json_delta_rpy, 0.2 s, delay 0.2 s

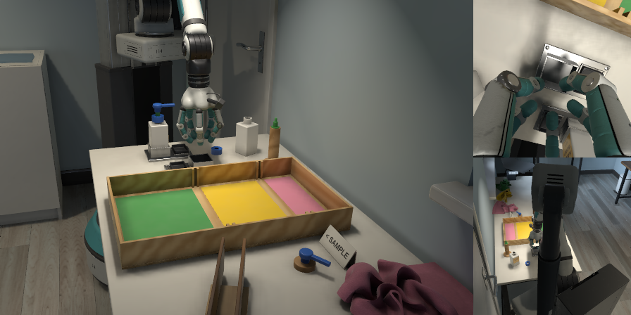R 588 -192 97, 4 1 -100, -84 -54 -4, 44, tips 0 -30 147, 28 -9 147, 18 24 147, -17 24 147, -28 -9 146. Base. Camera 1546 -939 543, -68 63 -39, 67 74 3

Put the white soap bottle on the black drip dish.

{"arm": {"position": {"x": 3.8, "y": 41.3, "z": 16.1}, "rotation": {"roll": -0.1, "pitch": 0.5, "yaw": 3.8}}}
